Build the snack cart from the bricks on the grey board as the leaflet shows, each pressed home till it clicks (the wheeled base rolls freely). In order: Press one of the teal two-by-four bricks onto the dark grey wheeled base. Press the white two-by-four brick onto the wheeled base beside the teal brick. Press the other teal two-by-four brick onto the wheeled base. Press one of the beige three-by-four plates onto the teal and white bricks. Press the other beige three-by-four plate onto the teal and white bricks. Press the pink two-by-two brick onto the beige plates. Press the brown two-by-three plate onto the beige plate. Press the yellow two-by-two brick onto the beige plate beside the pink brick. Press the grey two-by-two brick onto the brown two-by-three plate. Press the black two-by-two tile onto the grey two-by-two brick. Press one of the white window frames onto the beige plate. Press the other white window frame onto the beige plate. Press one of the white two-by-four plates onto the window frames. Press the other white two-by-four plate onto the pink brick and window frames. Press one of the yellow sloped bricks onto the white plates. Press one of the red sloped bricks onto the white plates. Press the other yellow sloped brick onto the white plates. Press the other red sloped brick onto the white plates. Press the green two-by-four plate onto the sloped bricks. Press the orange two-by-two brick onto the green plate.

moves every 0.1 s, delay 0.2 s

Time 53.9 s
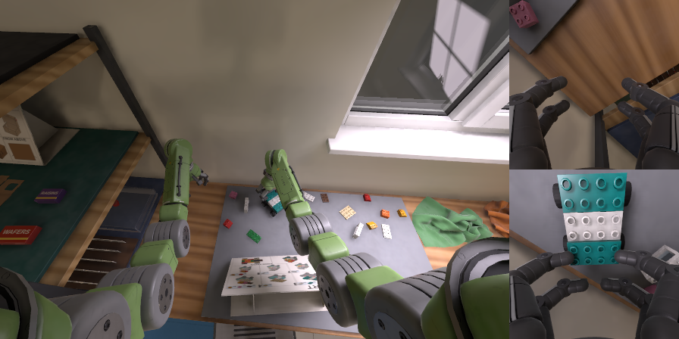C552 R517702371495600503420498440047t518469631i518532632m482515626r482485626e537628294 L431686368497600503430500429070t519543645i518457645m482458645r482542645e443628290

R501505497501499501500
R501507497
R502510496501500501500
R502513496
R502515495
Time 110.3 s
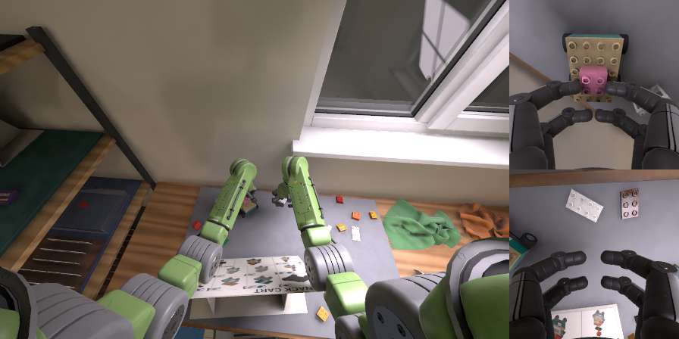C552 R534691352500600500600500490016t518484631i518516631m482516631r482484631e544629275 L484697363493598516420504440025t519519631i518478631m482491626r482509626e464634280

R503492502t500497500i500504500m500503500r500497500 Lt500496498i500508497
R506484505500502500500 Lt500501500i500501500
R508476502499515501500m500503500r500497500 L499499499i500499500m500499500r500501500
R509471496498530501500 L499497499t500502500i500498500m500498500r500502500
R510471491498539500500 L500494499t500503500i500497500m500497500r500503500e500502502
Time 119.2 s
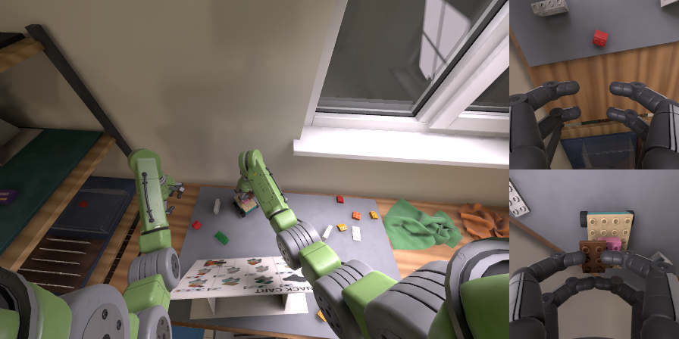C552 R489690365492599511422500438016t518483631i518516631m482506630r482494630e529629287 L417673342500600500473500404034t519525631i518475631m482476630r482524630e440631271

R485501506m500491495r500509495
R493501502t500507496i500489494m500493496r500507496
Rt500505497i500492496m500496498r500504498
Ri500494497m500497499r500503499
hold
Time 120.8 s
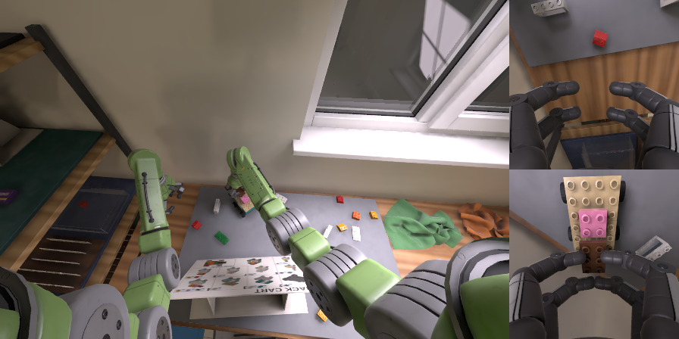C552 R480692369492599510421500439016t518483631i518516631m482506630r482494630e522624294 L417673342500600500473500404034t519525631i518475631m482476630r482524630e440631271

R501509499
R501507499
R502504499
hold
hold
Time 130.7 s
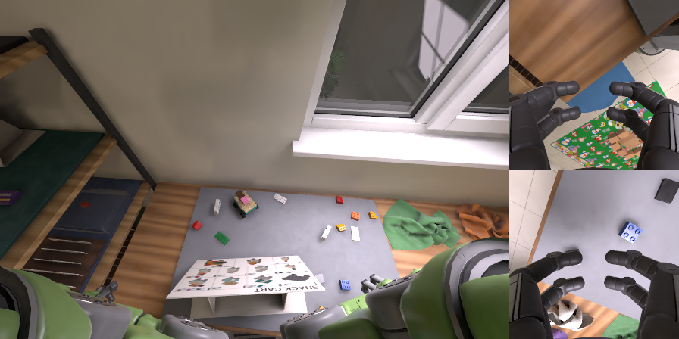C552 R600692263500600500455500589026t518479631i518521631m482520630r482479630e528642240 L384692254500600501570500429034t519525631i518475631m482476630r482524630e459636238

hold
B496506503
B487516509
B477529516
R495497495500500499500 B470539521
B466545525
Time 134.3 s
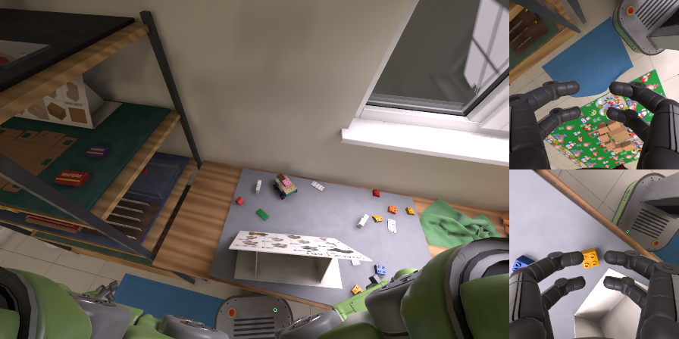C552 R597699266499600502414500449023t518481630i518519630m482519630r482481631e526640238 L384692254500600501570500429034t519525631i518475631m482476630r482524630e459636238

R497505503500456500500
R497506503500456501500
R498506503500456501500
R498506503500456501500
R497506503501456501500
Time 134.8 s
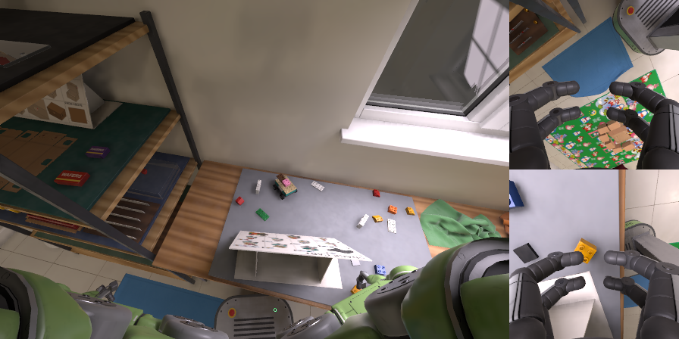C552 R595702267497600501477500403023t518481630i518519630m482519630r482481631e527639237 L384692254500600501570500429034t519525631i518475631m482476630r482524630e459636238

R497506503500459501500
R497506502500464500500
R498505502500474500500
R498504502500484500500
R499502501500492500500
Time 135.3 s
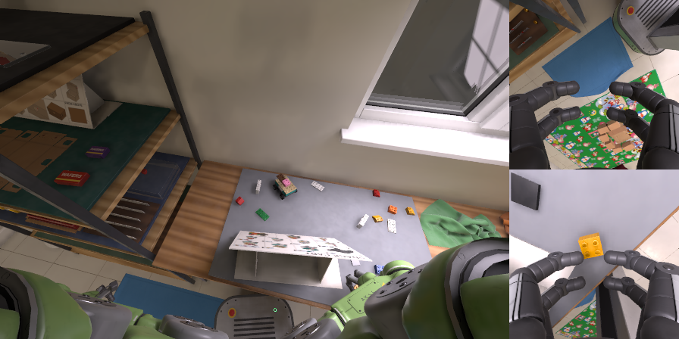C552 R594705269496600497550500414023t518481630i518519630m482519630r482481631e528638236 L384692254500600501570500429034t519525631i518475631m482476630r482524630e459636238

R500500500
hold
hold
R500506498
R500512497501501500500
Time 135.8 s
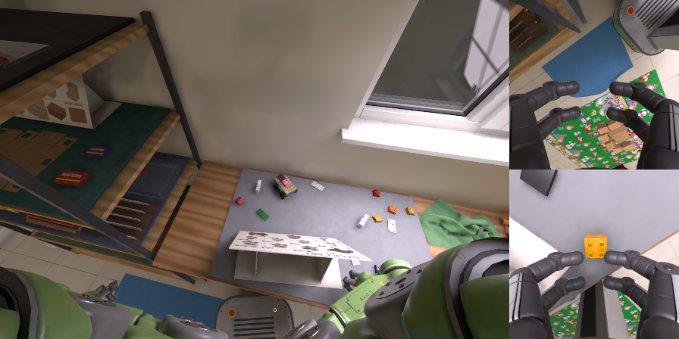C552 R593706269496600497563500423023t518481630i518519630m482519630r482481631e528638235 L384692254500600501570500429034t519525631i518475631m482476630r482524630e459636238

R500513497
R500510498
R500507499
R500505500
hold
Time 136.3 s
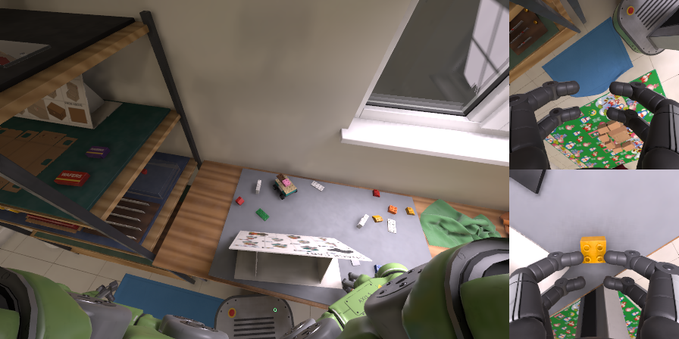C552 R593712268496600497563501422023t518481630i518519630m482519630r482481631e528639236 L384692254500600501570500429034t519525631i518475631m482476630r482524630e459636238

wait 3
Rt500503501i500498501m500498501r500503500
R500501499t500505500i500496500m500496500r500505500
Rm500495500r500505500
Rt500499500i500495500m500495500r500505500
Ri500500501m500495500r500505500
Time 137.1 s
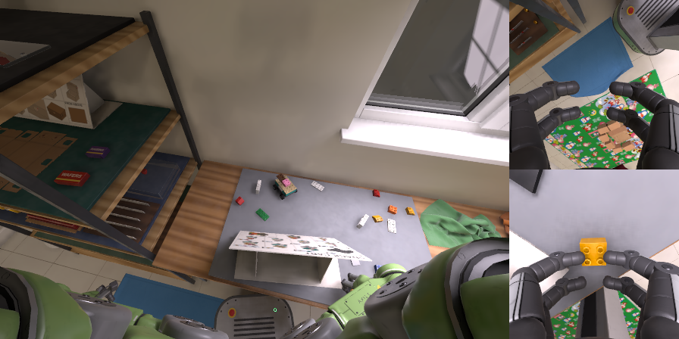C552 R593712268496600498563501422019t518483631i518518630m482518631r482483631e528639236 L384692254500600501570500429034t519525631i518475631m482476630r482524630e459636238

Rm500495500r500505500
Ri500501500m500495500r500505500
Rm500495500r500505500
Rm500495500r500505500
Rm500495500r500505500
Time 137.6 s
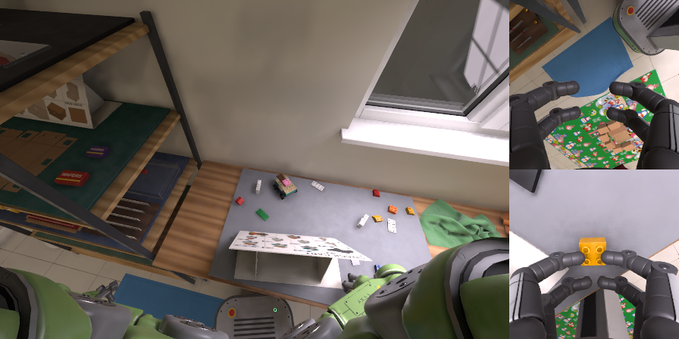C552 R593712268496600498563500422017t518482630i518516630m482511631r482490631e527639236 L384692254500600501570500429034t519525631i518475631m482476630r482524630e459636239

Rt500502499i500498499m500498498r500502498
Rt500505499i500494498m500495496r500505496
Rt500507497i500490495m500492493r500508493
Rt500507497r500508494
Rt500508497i500488495m500491495r500509495
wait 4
R501500499
R501498499
R500494500
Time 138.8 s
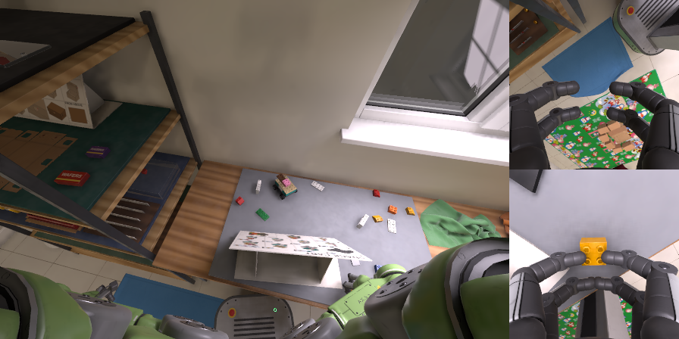C552 R593712268496600498563500422017t518484631i518516631m482506629r482494629e528639236 L384692254500600501570500429034t519525631i518475631m482476630r482524630e460636238

R500489500
R500487500
R500488500
R500492500
R501497500
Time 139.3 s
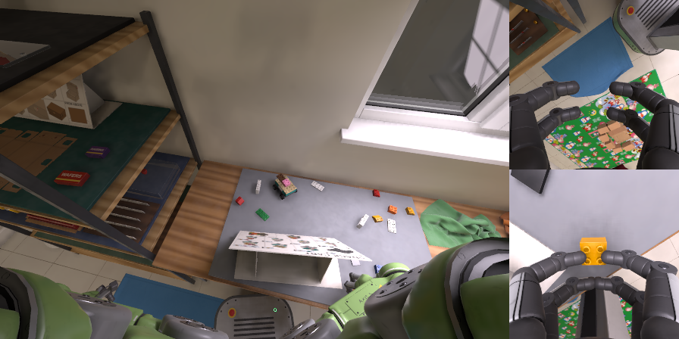C552 R593708268496600498563500422016t518484631i518516631m482506629r482494629e527638235 L384692254500600501570500429034t519525631i518475631m482476630r482524630e459636238

hold
hold
R505494502
R512486504
R522474507
R531464512
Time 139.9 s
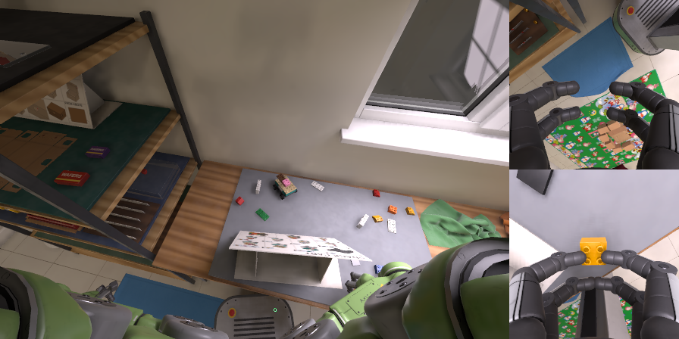C552 R594706268496600497562500422016t518484631i518516631m482506629r482494629e528638236 L384692254500600501570500429034t519525631i518475631m482476630r482524630e459636238

R535455518
R533450524
R526449532
R516450539
R502456546
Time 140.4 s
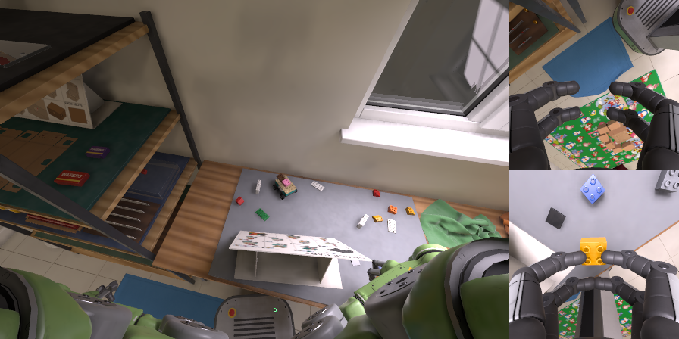C552 R608686276496600498563500422016t518484631i518516631m482506629r482494629e543636243 L384692254500600501570500429034t519525631i518475631m482476630r482524630e459636238

R490464552
R479476556
R472486558
R471494560500499501500
R473497561501496501500
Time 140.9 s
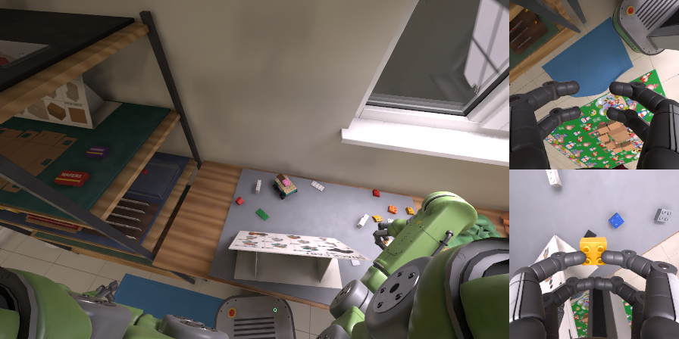C552 R608665301497600497563500422016t518484631i518516631m482506629r482494629e557626254 L384692254500600500570500429034t519525631i518475631m482476630r482524630e459636238

R473499561501487501500
R472500560501477500500
R468500559502469500500
R465502556502464500500
R460509550502461500500
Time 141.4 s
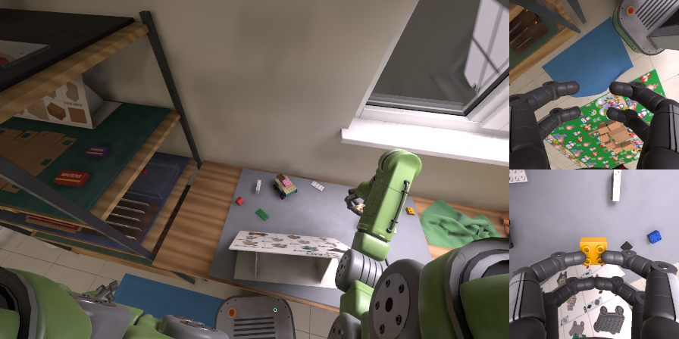C552 R593663333497600495576499435016t518484631i518516631m482506629r482494629e561624271 L384692254500600500570500429034t519525631i518475631m482476630r482524630e459636238

R455518544502459501500
R452527536502459501500
R451533531502460501500
R452536528502462501500
R453536526502466501500
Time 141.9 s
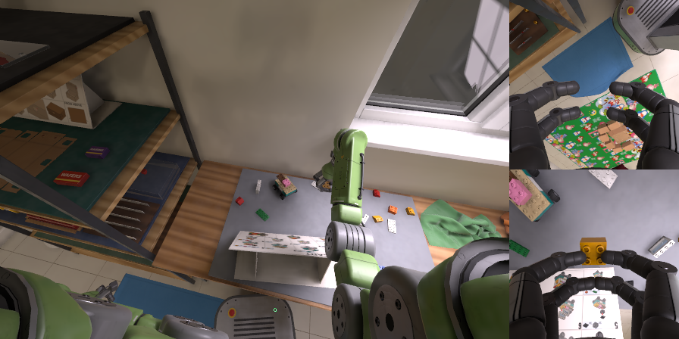C552 R571670358500600495600500498016t518484631i518516631m482506629r482494629e557623288 L384692254500600500570500428034t519525631i518475631m482476630r482524630e459636238

R458533522502475501500
R466528518502484501500
R477520512502492501500
R487512506
R495506502
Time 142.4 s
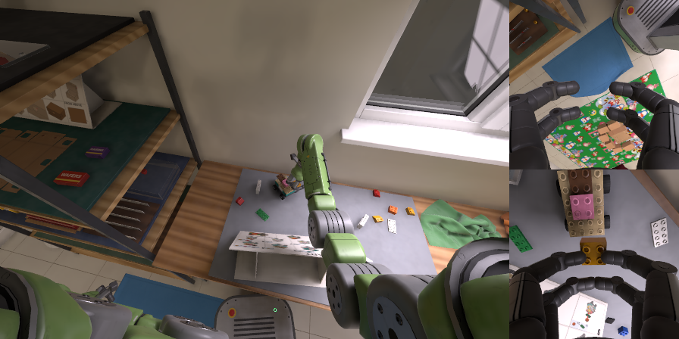C552 R548687371502600495588501548016t518484631i518516631m482506629r482494629e548624297 L384692254500600500570500429034t519525631i518475631m482476630r482524630e460636238

R499502500
hold
hold
hold
hold
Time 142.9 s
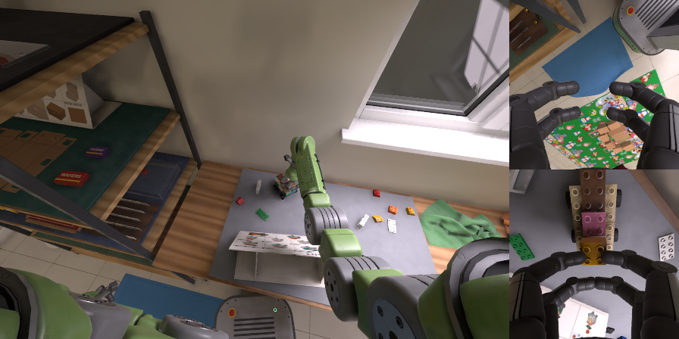C552 R544690374501600497586501550016t518484631i518516631m482506629r482494629e547624299 L384692254500600500570500429034t519525631i518475631m482476630r482524630e459636238

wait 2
R502501497499500499500
R502503495
R502506496
R501508498
R500509499
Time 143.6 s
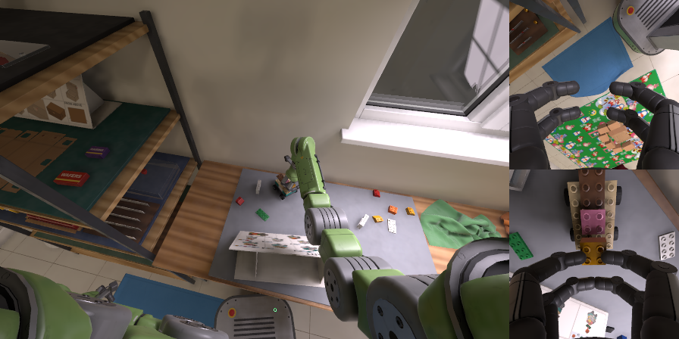C552 R545691373502600496586501550016t518484631i518516631m482506629r482494629e547624298 L384692254500600500570500429034t519525631i518475631m482476630r482524630e459636238

R500509500
Rt500508495
hold
hold
R500500498
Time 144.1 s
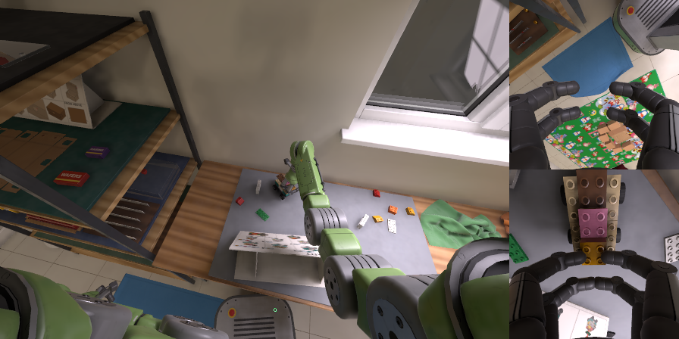C552 R545696373502600496586501550016t518484631i518516631m482506629r482494629e547625299 L384692254500600500570500429034t519525631i518475631m482476630r482524630e459636238

hold
hold
R500499500
R500500501499499500500
R500500501
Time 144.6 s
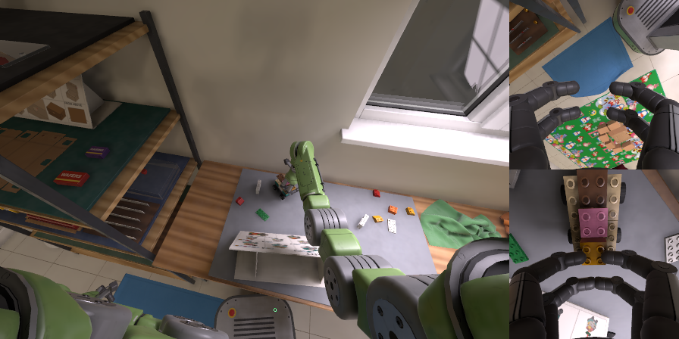C552 R545696372502600496586501550016t518484631i518516631m482506629r482494629e547625298 L384692254500600500570500429034t519525631i518475631m482476630r482524630e459636238

R500500500
R500500500
R500500500
R500501500
R500502499
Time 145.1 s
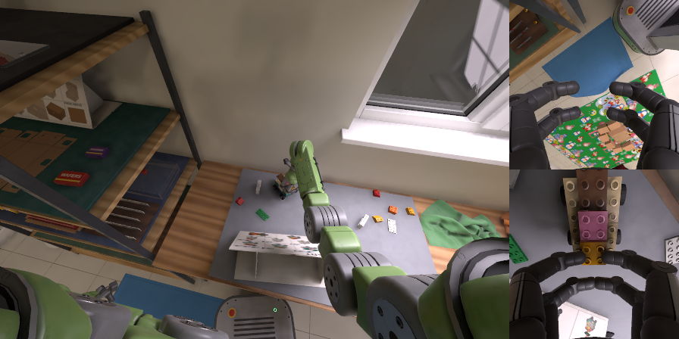C552 R545696373502600495586501551016t518484631i518516631m482506629r482494629e547624300 L384692254500600500570500429034t519525631i518475631m482476630r482524630e460636238

R500502498
R500503498
R500505498499500500500
R500508497498500499500
R500511496
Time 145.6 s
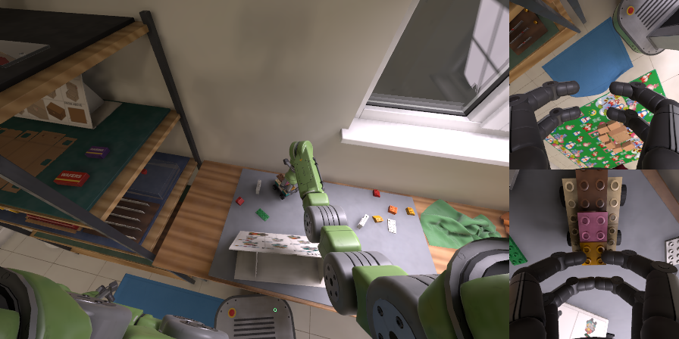C552 R545697374502600495586501551016t518484631i518516631m482506629r482494629e547624300 L384692254500600500570500429034t519525631i518475631m482476630r482524630e460636238

R500512496498500500500
R501511496498500500500
R501510495
R501507495
R501504496
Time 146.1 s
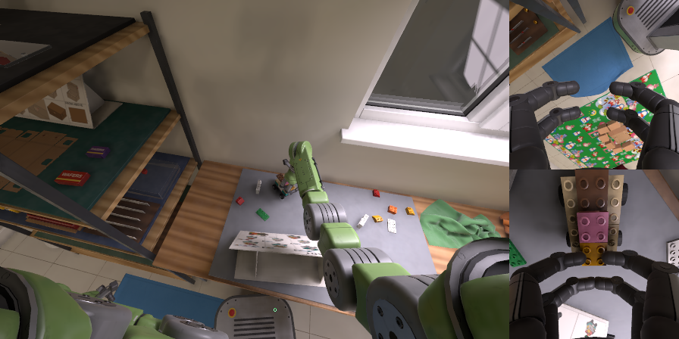C552 R545698375502600495586501551017t518484629i518517629m482506629r482494629e547623302 L385692254500600501570500429034t519525631i518475631m482476630r482524630e460636239

R501502497499500500500
R501499497500500501500
hold
hold
hold
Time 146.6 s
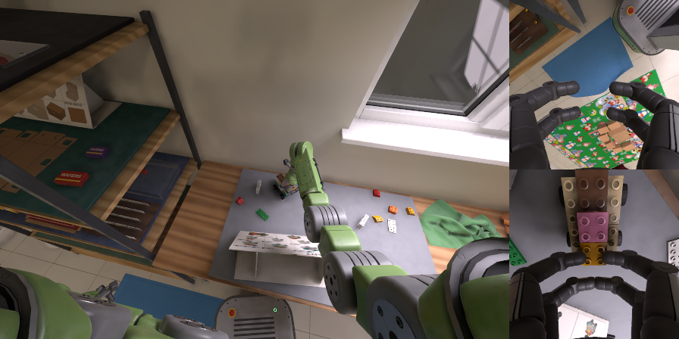C552 R545698373501600495586502551017t518484630i518516630m482506629r482494629e547624300 L384692254500600500570500429034t519525631i518475631m482476630r482524630e459636238

hold
hold
hold
Rt500506497i500490496m500493496r500507496
R500500499t500502499i500496499m500497499r500503499
Rt500499500i500501500m500501500r500499500
